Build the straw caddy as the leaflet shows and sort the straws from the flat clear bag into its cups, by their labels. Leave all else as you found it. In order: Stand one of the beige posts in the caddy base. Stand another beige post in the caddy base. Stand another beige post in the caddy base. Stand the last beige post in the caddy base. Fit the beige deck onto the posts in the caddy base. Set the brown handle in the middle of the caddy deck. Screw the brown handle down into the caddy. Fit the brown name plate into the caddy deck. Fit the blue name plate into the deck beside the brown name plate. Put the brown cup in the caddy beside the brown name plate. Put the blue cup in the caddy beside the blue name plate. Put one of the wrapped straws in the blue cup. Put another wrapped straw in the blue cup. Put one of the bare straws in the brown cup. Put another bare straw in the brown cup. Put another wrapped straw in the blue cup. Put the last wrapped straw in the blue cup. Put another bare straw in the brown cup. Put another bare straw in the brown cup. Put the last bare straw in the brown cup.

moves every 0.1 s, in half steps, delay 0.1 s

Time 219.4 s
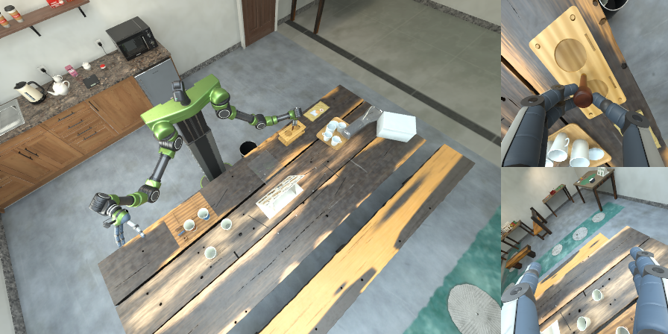C562 R337755292537551423409537480126t500425646i512574647m488574647e313809371 L578910584500600500500500600017t500517644i512483646m488484646e495852545

L498514501500534500500
L498516501500534500500
L498514501500534500500
L498514501501534502500
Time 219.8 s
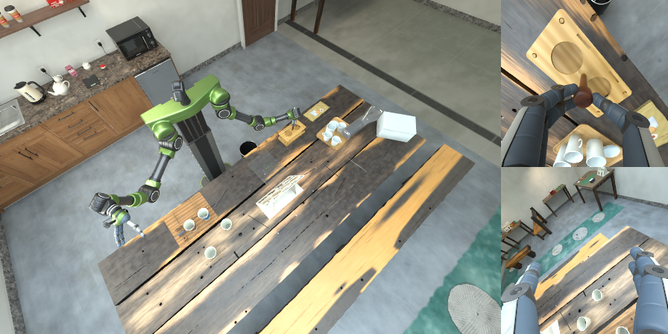C562 R337755292537551423409537480126t500425646i512574647m488574647e313809371 L578910584501600500519500598017t500517644i512483646m488484646e492856545

L498516501501534502500
L498516501500534503500
L498514501498534501500
L498514501498534501500
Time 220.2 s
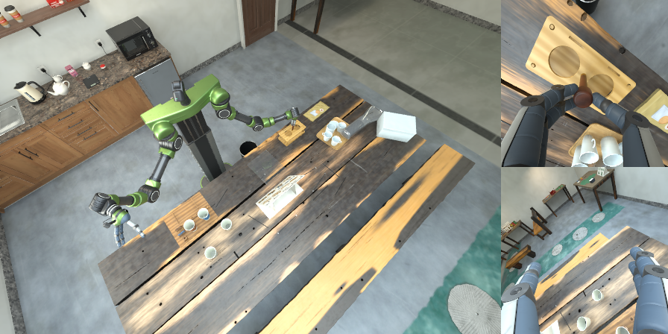C562 R337755292537551423409537480126t500425646i512574647m488574647e313809371 L578910584500600501537499593017t500517644i512483646m488484646e489858544

L498514501500534500500
L498516501500534500500
L498516501500534500500
L498514501500534500500
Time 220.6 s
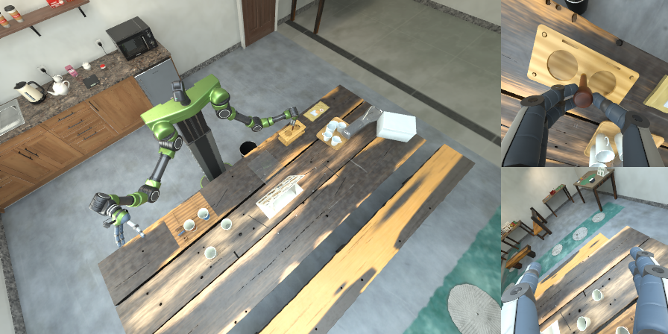C562 R337755292537551423409537480126t500425646i512574647m488574647e313809371 L578910584500600500553500585017t500517644i512483646m488484646e487860545

L498514501500534500500
L498516501500536500500
L498516501498534501500
L498514501498534501500
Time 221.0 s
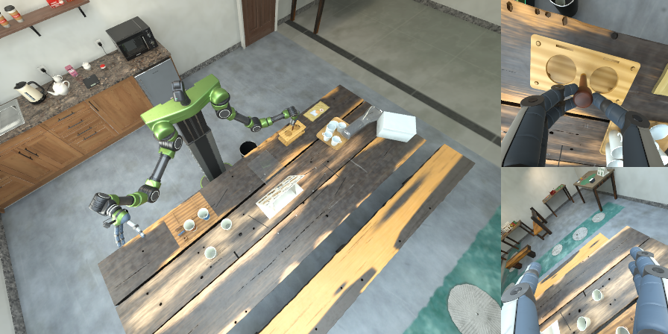C562 R337755292537551423409537480126t500425646i512574647m488574647e313809371 L578910584501600500568499573017t500517644i512483646m488484646e485862545

L498514501498534501500
L498516501500534500500
L498516501500530500500
hold
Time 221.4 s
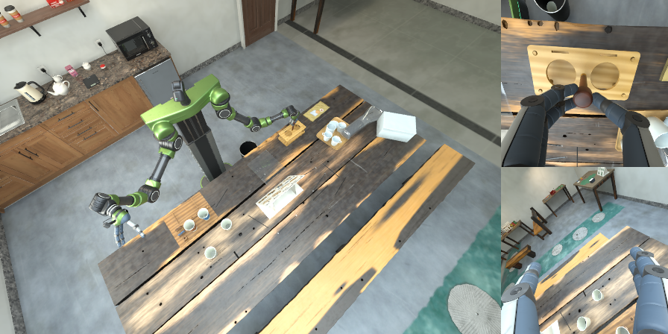C562 R337755292537551423409537480126t500425646i512574647m488574647e313809371 L579910583500600500581500559017t500517644i512483646m488484646e483863546

hold
hold
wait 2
L502502503t500489496i500509497m500510497
Lt500501500i500501500m500501500
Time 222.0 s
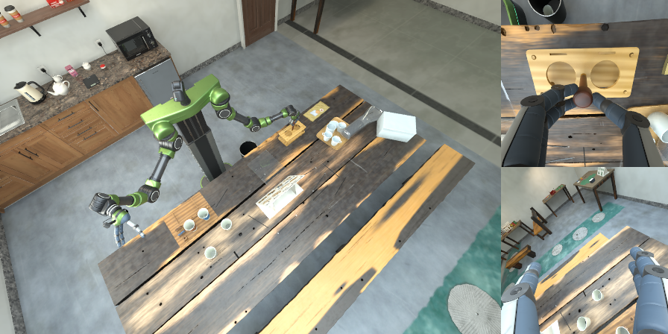C562 R336755292537551423409537480126t500425646i512574647m488574647e313809371 L579910583501600500584499554017t500517644i512483646m488484646e483863546

Lt500501500i500499500m500499500
Lt500502500i500498500m500498500
Lt500503500i500497500m500497500
Lt500506500i500495500m500493500
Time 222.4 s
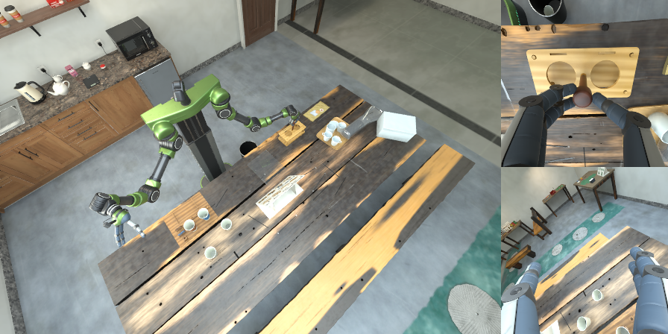C562 R337755292537551423409537480126t500425646i512574647m488574647e313809371 L579910583500600500584500554022t500519645i512480646m488481647e483863546

Li500495500m500493500
Lt500504501i500496500m500495500
Li500499500m500499500
Lt500502501
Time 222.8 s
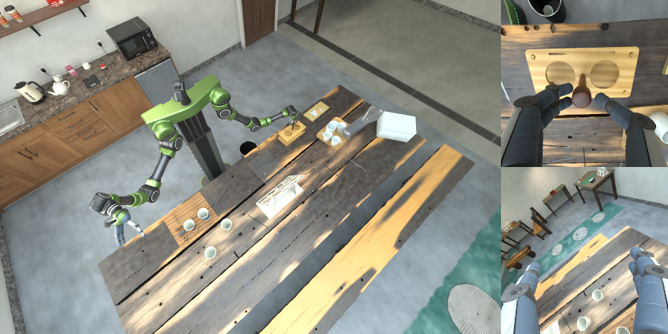C562 R337755293537551423409537480126t500425646i512574647m488574647e313809371 L579910584500600500584500554034t500525645i512474646m488474647e483863546

Lt500501500
hold
L497502502500492500500
L496506501501480502500
L494508502500458503500
L496506501498434501500
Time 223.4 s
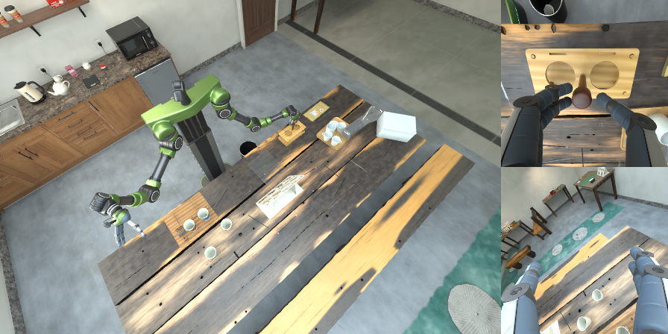C562 R337755293537551423409537480126t500425646i512574647m488574647e313809371 L579911584500600500583500556035t500526645i512474646m488474647e483863546

L497502502500410500500
L498500501500392500500
L500498503503384500500
L498498504503382500500
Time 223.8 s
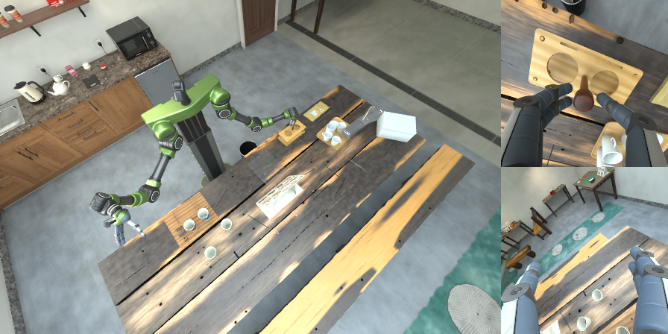C562 R337755293537551423409537480126t500425646i512574647m488574647e313809371 L578912584499600499551501586035t500526645i512474646m488474647e487860545

L498498504503394500500
L498498504503412500500
L498498501503440500500
L498498501501466502500
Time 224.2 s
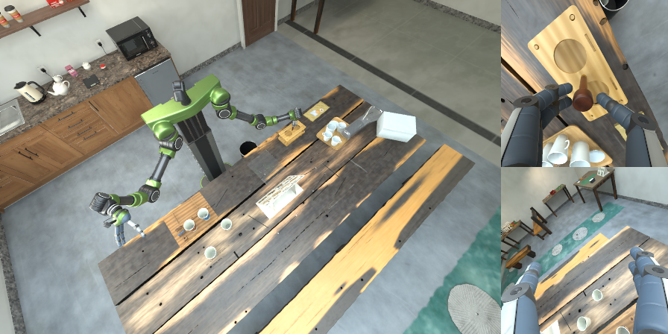C562 R337755293537551423409537480126t500425646i512574647m488574647e313809371 L578912584500600500493500600035t500526645i512474646m488474647e496852545

hold
hold
hold
hold
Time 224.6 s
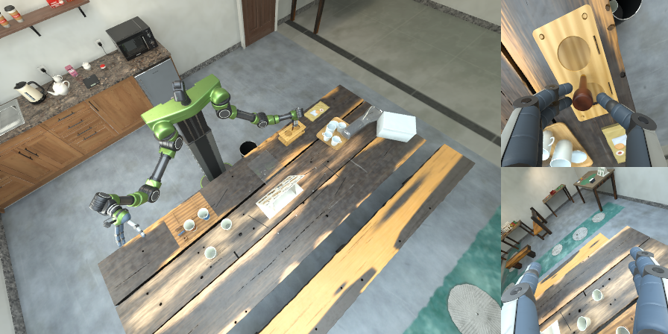C562 R337755293537551423409537480126t500425646i512574647m488574647e313809371 L578912584499600500478500598035t500526645i512474646m488474647e499848546

hold
hold
L498500501
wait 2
L498492501500500497500
L497486500t500496500i500504500m500505500
L497484500t500495500i500505500m500506500
L497488500499500498500t500495500m500506500
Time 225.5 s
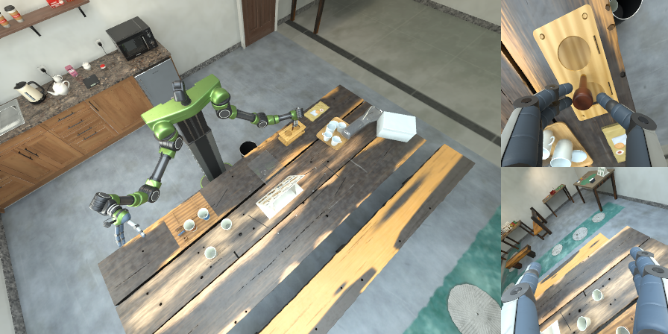C562 R337755293537551423409537480126t500425646i512574647m488574647e313809371 L578911584499600500478500598035t500526645i512475646m488475647e498849546

L498494501t500495500i500505500m500506500
Lt500495500i500505500m500506500
Lt500495500i500505500m500506499
Lt500501500i500505500m500501499
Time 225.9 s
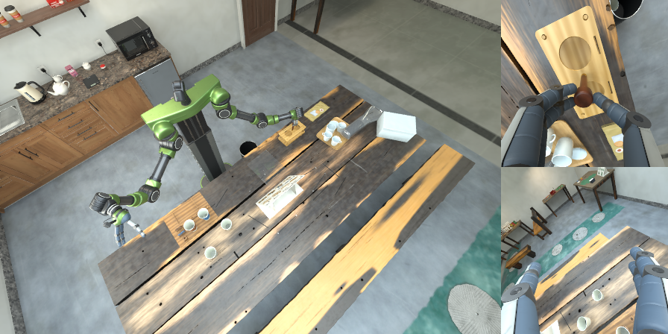C562 R337755293537551423409537480126t500425646i512574647m488574647e313809371 L578910584500600500478500598022t500520646i512481647m488482647e498849546

Lt500495498i500503499m500505498
Lt500490496i500506497m500509497
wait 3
L498502501t500487495i500509497m500512496
L498506501t500484494i500512496m500514495
L500510503m500515495
L498514501t500483493i500513495m500515494
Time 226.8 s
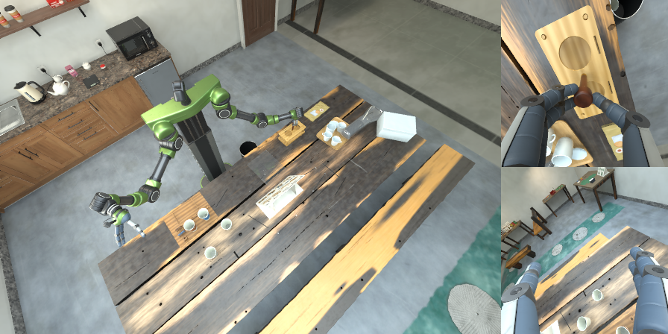C562 R337755293537551423409537480126t500425646i512574647m488574647e313809371 L578910584500600500478500598018t500518645i512483646m488483647e498849546

L498514501500506500500t500481492i500515495m500517494
L500514500501516502500t500479491i500516494m500519493
L501514502500524503500t500478489i500517493m500520492
L501514502500530503500
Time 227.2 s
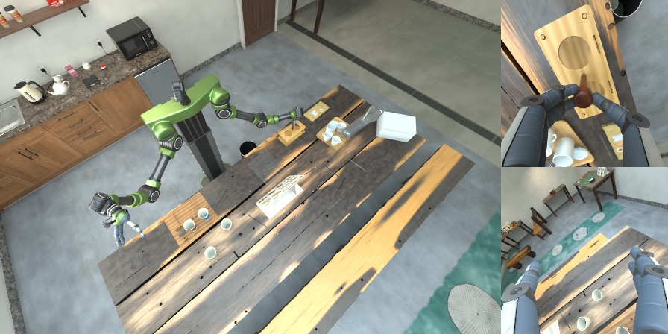C562 R336755292537551423409537480126t500425646i512574647m488574647e313809371 L578910584501600500481500598017t500517644i512483646m488483646e498849546

L500514503498532501500t500478490
L498512501500534500500
L500514503500536500500
L500514500500536500500
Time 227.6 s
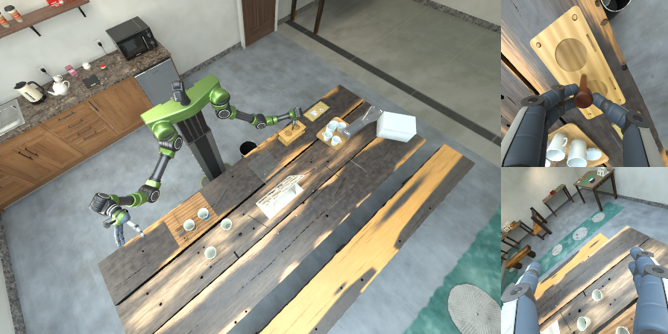C562 R336755292537551423409537480126t500425646i512574647m488574647e313809371 L578910584500600500497500600017t500517644i512483645m488483646e495852545

L501514502500534500500
L500514500500534500500
L501514502500534500500
L501514502501534502500
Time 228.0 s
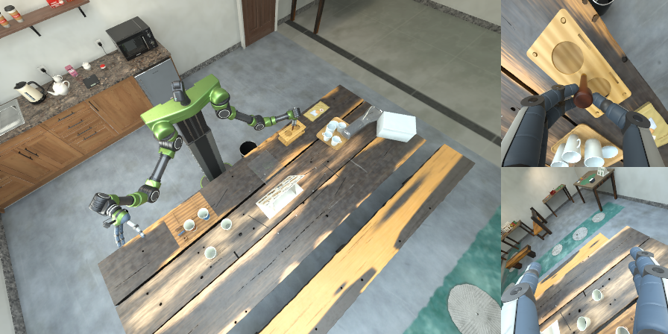C562 R336755292537551423409537480126t500425646i512574647m488574647e313809371 L578910584501600500516500599017t500517644i512483645m488484646e492855545

L501514502500534500500
L500514503500534500500
L500514503498534501500
L500514500498534501500
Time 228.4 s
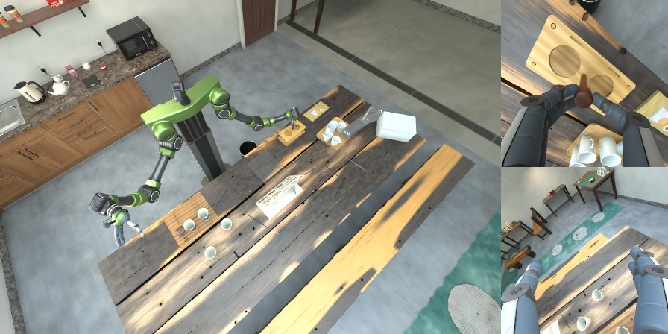C562 R336755292537551423409537480126t500425646i512574647m488574647e313809371 L578910584501600500534500594017t500517644i512483645m488484646e489858545

L500514500501534502500
L500516500500534500500
L500514500500536500500
L500514500500536500500
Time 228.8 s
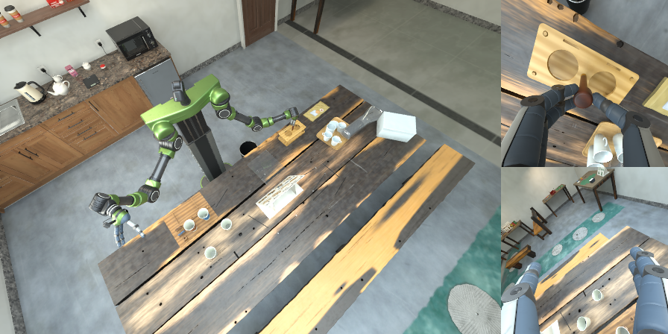C562 R336755292537551423409537480126t500425646i512574647m488574647e313809371 L578910584500600500551500586017t500517644i512483645m488484646e487860545

L500514500500534500500
L501516502500534500500
L501516502498534501500
L500514500498534501500
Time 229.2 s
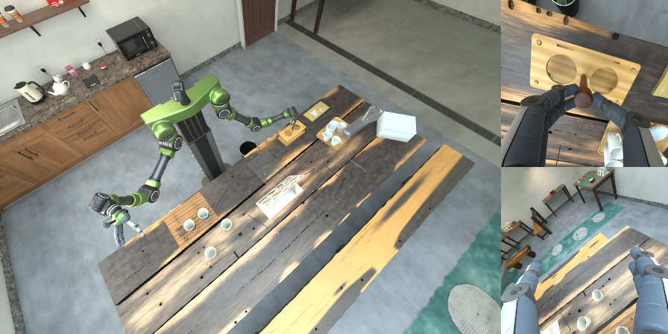C562 R336755292537551423409537480126t500425646i512574647m488574647e313809371 L578910584500600500566499575017t500517644i512483645m488483646e485862545

L500514500500534500500
L500514500500534500500
L500514500500530500500
hold
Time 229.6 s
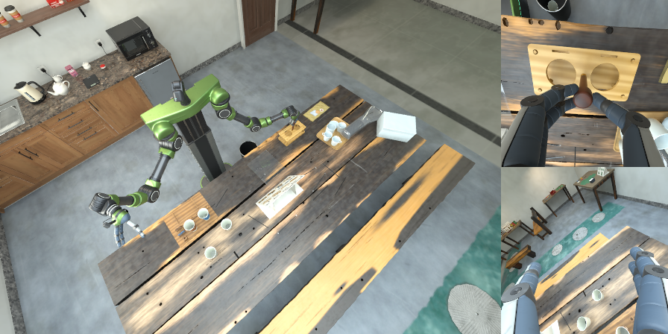C562 R337755292537551423409537480126t500425646i512574647m488574647e313809371 L578910584500600500579500561017t500517644i512483645m488483646e483863546

hold
hold
hold
hold
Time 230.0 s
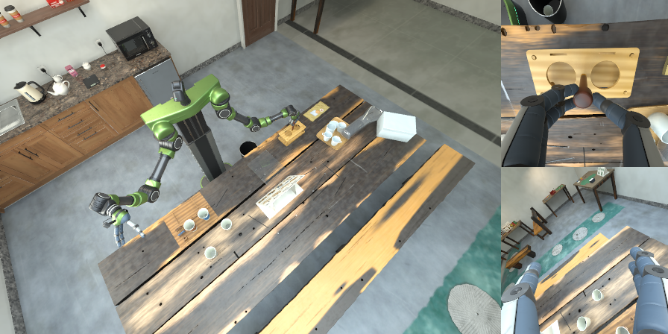C562 R336755292537551423409537480126t500425646i512574647m488574647e313809371 L578910583500600500584500554017t500517644i512483645m488483646e483863546

L502502503t500489496i500509497m500510497
Lt500501500i500501500m500501500
Lt500501500i500499500m500499500
Lt500502500i500498500m500498500
Lt500503500i500497500m500497500
Lt500506500i500495500m500494500
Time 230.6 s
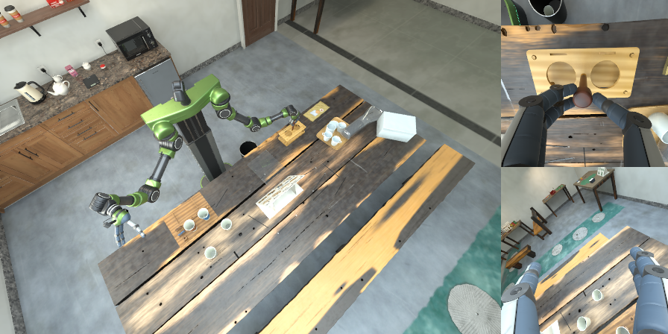C562 R337755292537551423409537480126t500425646i512574647m488574647e313809371 L579910583500600500584500554022t500519644i512480646m488481647e483863546

Lt500505501i500495501m500493500
Lt500504501i500495501m500495500
Li500498500m500498500
hold
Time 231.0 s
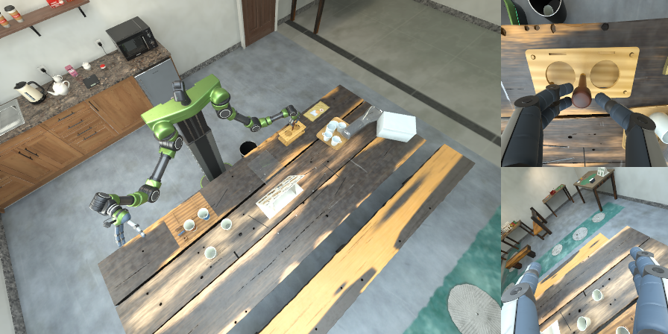C562 R337755293537551423409537480126t500425646i512574647m488574647e313809371 L579911584500600500584500554033t500525645i512475647m488474647e483863546

Lt500501500
hold
L498502501500492500500
L497504500500480500500
L497506500498458501500
L496504501498434501500
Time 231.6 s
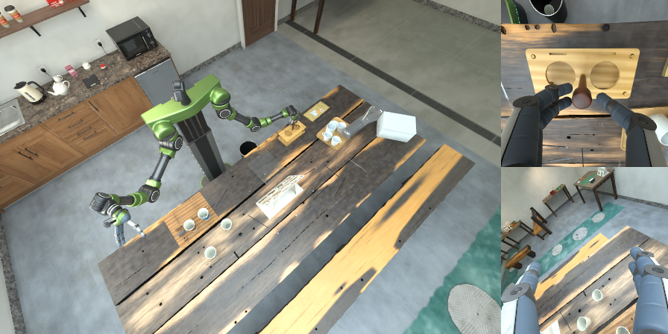C562 R337755293537551423409537480126t500425646i512574647m488574647e313809371 L579911584500600500582500557035t500526645i512474646m488474647e483863546

L497502502500410500500
L497500502501392502500
L500500503503384500500
L500498503503382500500
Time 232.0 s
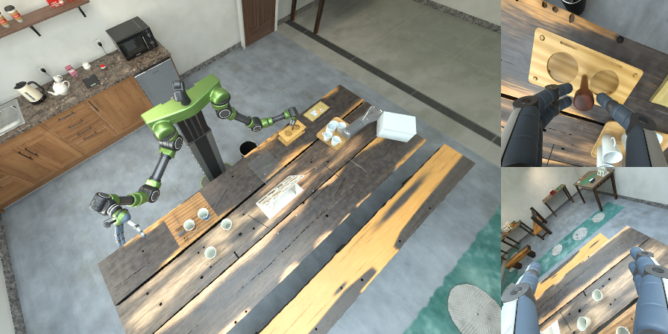C562 R337755293537551423409537480126t500425646i512574647m488574647e313809371 L578912583500600499557501582035t500526645i512474646m488474647e487860545

L500498503503394500500
L498498504503412500500
L497498502500440500500
L497498502500466500500
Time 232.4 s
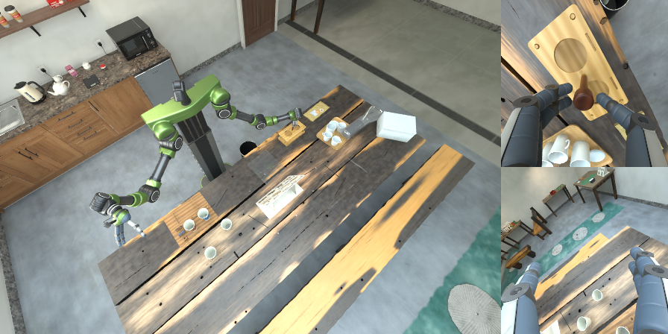C562 R337755293537551423409537480126t500425646i512574647m488574647e313809371 L578912584500600500498500600035t500526645i512474646m488474647e496851545

hold
hold
hold
hold
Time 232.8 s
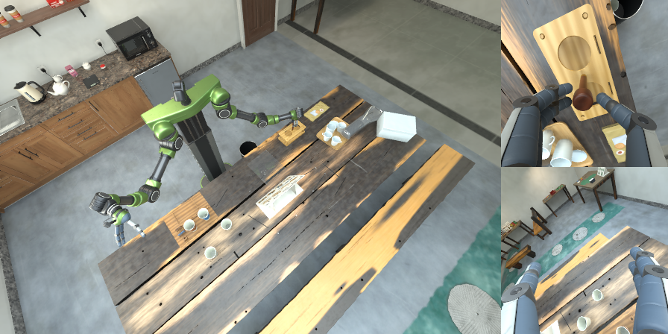C562 R337755293537551423409537480126t500425646i512574647m488574647e313809371 L578912584500600500478500598035t500526645i512474646m488474647e499848546

L500492500
L500484500t500496500i500503500m500505500
Li500504500
Lt500496500i500504500m500506500
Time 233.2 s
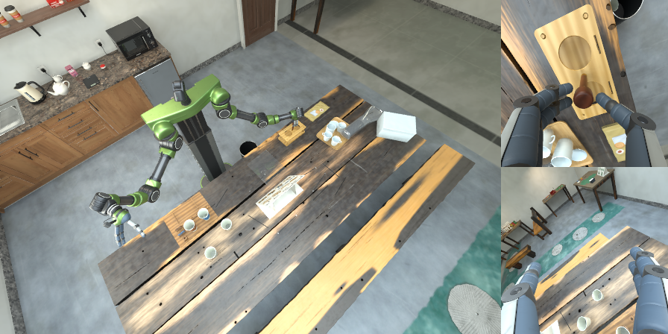C562 R337755293537551423409537480126t500425646i512574647m488574647e313809371 L578910584500600500478500598032t500524645i512476646m488476647e499848546

L496496501t500496500i500504500m500506500
Lt500496500i500504500m500506499
Lt500496500i500504500m500506499
Lt500501500i500504500m500501500
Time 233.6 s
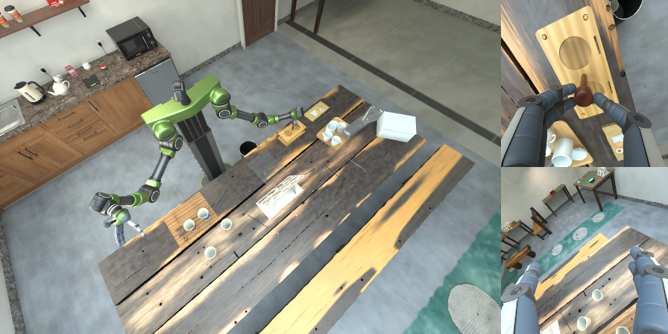C562 R337755293537551423409537480126t500425646i512574647m488574647e313809371 L578909584500600500478500598023t500520645i512480646m488482647e498849546

Lt500501500i500504500
Lt500496499i500501500m500503499
Lt500491497i500505498m500507498
Lt500490497i500506498m500508498
Lm500508497
Li500506498
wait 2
L498502501t500487495i500510496m500511496
L500506503t500484493i500512495m500513495
L500510503m500514495
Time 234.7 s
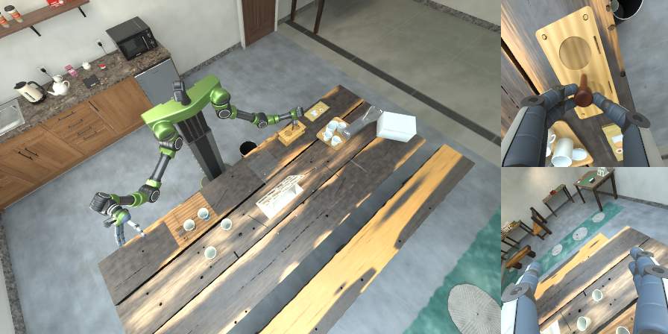C562 R337755293537551423409537480126t500425646i512574647m488574647e313809371 L578910584500600500478500598018t500518645i512483646m488483646e498849546

L500514503t500483493i500513495
L498514501502504499500t500481493i500515495m500516494
L498514501501514502500t500479491i500517494m500518493
L500514503501526502500t500478490i500518493m500519492
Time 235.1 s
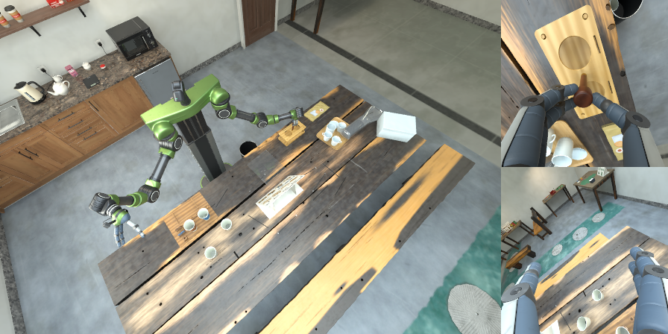C562 R336755292537551423409537480126t500425646i512574647m488574647e313809371 L578910584500600500478500598017t500517644i512483646m488484646e499848546

L500512503501532502500
L500514503500534500500
L500514503500534500500
L500514503498534501500
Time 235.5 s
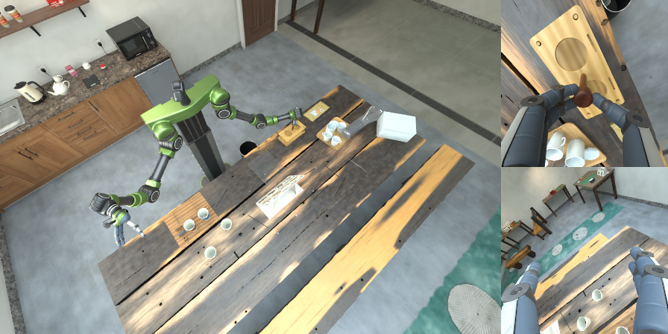C562 R337755292537551423409537480126t500425646i512574647m488574647e313809371 L578910584500600501495499600017t500517644i512483645m488484646e496851545

L500514503498534501500
L500514503500534500500
L500514503500534500500
L500514503500534500500
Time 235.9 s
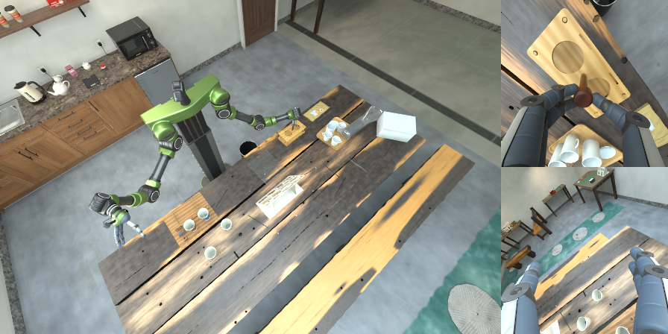C562 R336755292537551423409537480126t500425646i512574647m488574647e313809371 L578910584500600500512500599017t500517644i512483645m488484646e493854545

L500514503501534502500
L500514503501534502500
L500514503500534500500
L500514503498534501500
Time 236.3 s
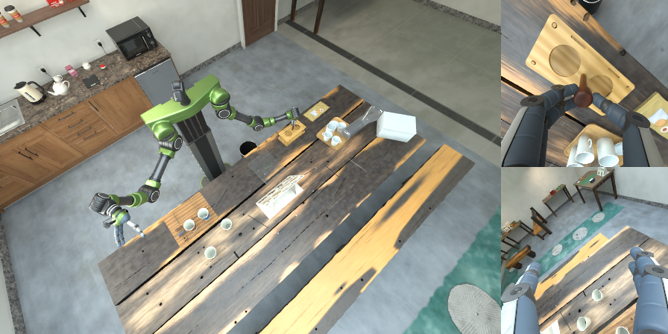C562 R336755292537551423409537480126t500425646i512574647m488574647e313809371 L578910584500600501530499595017t500517644i512483645m488484646e490857544

L500514503500534500500
L500514503500536500500
L500514503500536500500
L500514503500534500500
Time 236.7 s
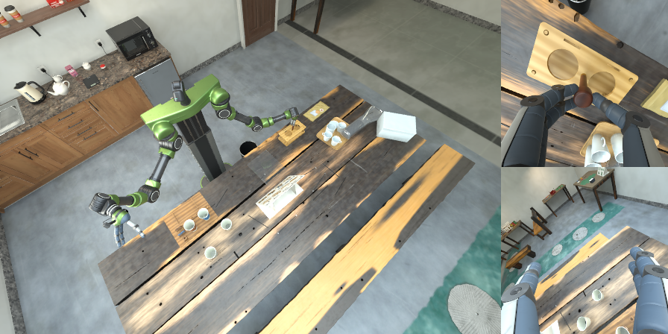C562 R336755292537551423409537480126t500425646i512574647m488574647e313809371 L578910584500600501549499587017t500517644i512483645m488484646e487860545

L500514503500534500500
L500514503498534501500
L500514503498534501500
L500514503498534501500
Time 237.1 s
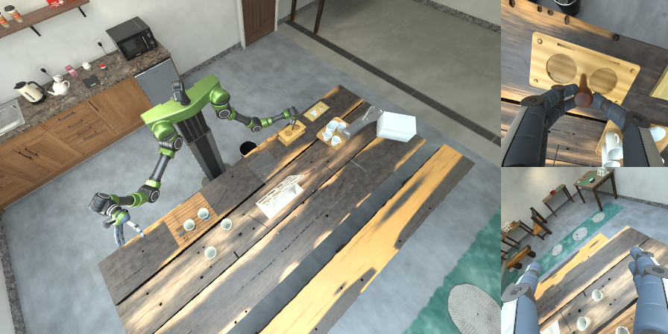C562 R336755292537551423409537480126t500425646i512574647m488574647e313809371 L578910584500600500565500576017t500517644i512483645m488484646e485861545

L500516503500534500500
L500516503500536500500
L500514503500536500500
L500514503500530500500
